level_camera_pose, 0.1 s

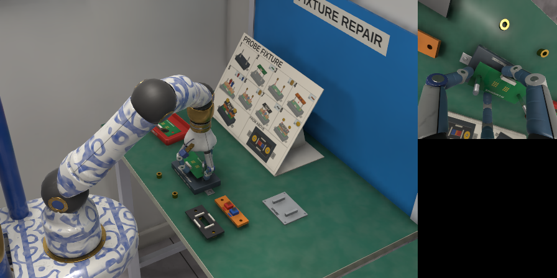R -24 1080 1312, -1 100 0, -50 -1 86, 60, tips 0 -37 146, 33 19 147, -33 19 147. Base. Camera 1131, 0 60 80, 100 0 0
R494770578499600500450499586060t500500500i500500500m500500500 B500500500

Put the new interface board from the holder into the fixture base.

R494773578499600500450499586044t500501500i495498499m505498499
